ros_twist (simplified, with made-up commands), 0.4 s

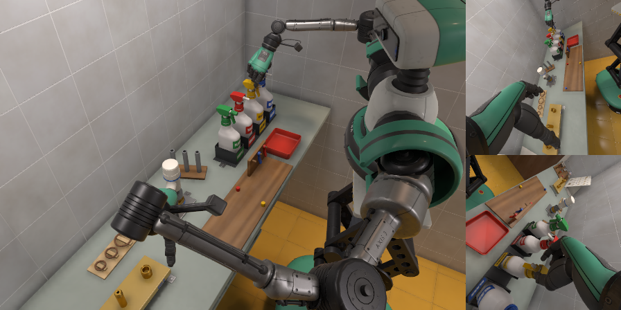R 434 -465 1075, 22 -22 -95, 28 95 -16, 15, tips 15 26 124, 15 68 125, 7 44 71, -10 40 64, -21 39 57. L 439 422 1259, 0 1 -100, -35 94 0, 96, tips 15 12 123, 21 -106 124, 4 -106 125, -13 -107 122, -28 -104 102. Base. Camera 220 784 1823, 19 -72 -67, -97 -24 -2

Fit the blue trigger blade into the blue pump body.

right_twist: {linear: {x: -0.047, y: 0.143, z: 0.014}, angular: {x: 0.11, y: -0.01, z: 0.00}}
right_gripper: {position: 0.008}
right_thumb: {thumb_x: 0.000, thumb_y: 0.007, thumb_z: -0.001}
right_index: {index_x: 0.000, index_y: -0.009, index_z: -0.001}
right_middle: {middle_x: 0.000, middle_y: 0.000, middle_z: 0.000}
right_ring: {ring_x: 0.000, ring_y: 0.000, ring_z: 0.000}
right_little: {little_x: 0.000, little_y: 0.000, little_z: 0.000}
left_twist: {linear: {x: 0.000, y: 0.000, z: 0.000}, angular: {x: 0.00, y: 0.00, z: 0.00}}
left_gripper: {position: 0.096}
left_thumb: {thumb_x: 0.000, thumb_y: 0.000, thumb_z: 0.000}
left_index: {index_x: 0.000, index_y: 0.000, index_z: 0.000}
left_middle: {middle_x: 0.000, middle_y: 0.000, middle_z: 0.000}
left_ring: {ring_x: 0.000, ring_y: 0.000, ring_z: 0.000}
left_little: {little_x: 0.000, little_y: 0.000, little_z: 0.000}
cmd_vel: {linear: {x: 0.000, y: 0.000}, angular: {z: 0.000}}
